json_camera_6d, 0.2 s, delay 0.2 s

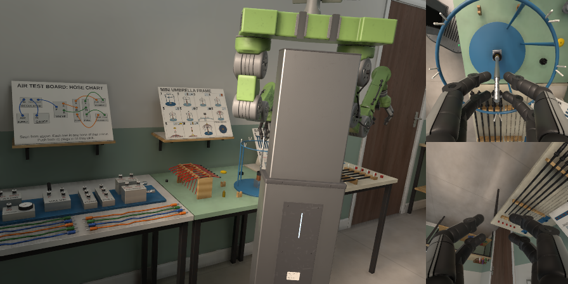R 846 -109 1679, 25 81 54, -85 -9 53, 39, tips 18 -28 147, 18 27 146, -18 27 146, -18 -27 146. L 292 -24 1798, -7 97 22, -46 -22 86, 19, tips 19 18 147, 18 -17 146, -18 -17 147, -18 17 147. Base. Camera 639, 7 -97 -22
{"right": {"position": [0.846, -0.109, 1.679], "rotation": [-0.473, 0.584, -0.659, -0.845, -0.091, 0.526], "gripper": 0.039, "thumb": [0.018, -0.028, 0.147], "index": [0.018, 0.027, 0.146], "middle": [-0.018, 0.027, 0.146], "ring": [-0.018, -0.027, 0.146]}, "left": {"position": [0.292, -0.024, 1.798], "rotation": [-0.887, 0.040, -0.461, -0.457, -0.224, 0.861], "gripper": 0.019, "thumb": [0.019, 0.018, 0.147], "index": [0.018, -0.017, 0.146], "middle": [-0.018, -0.017, 0.147], "ring": [-0.018, 0.017, 0.147]}, "base": [0.000, 0.000, 0.000]}

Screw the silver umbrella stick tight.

{"right": {"position": [0.846, -0.109, 1.679], "rotation": [-0.473, 0.584, -0.659, -0.845, -0.091, 0.526], "gripper": 0.039, "thumb": [0.018, -0.028, 0.147], "index": [0.018, 0.028, 0.147], "middle": [-0.018, 0.028, 0.147], "ring": [-0.018, -0.028, 0.147]}, "left": {"position": [0.279, -0.027, 1.806], "rotation": [-0.154, 0.205, -0.966, -0.986, -0.100, 0.136], "gripper": 0.018, "thumb": [0.019, 0.018, 0.147], "index": [0.018, -0.017, 0.146], "middle": [-0.018, -0.017, 0.147], "ring": [-0.018, 0.017, 0.147]}, "base": [0.000, 0.000, 0.000]}
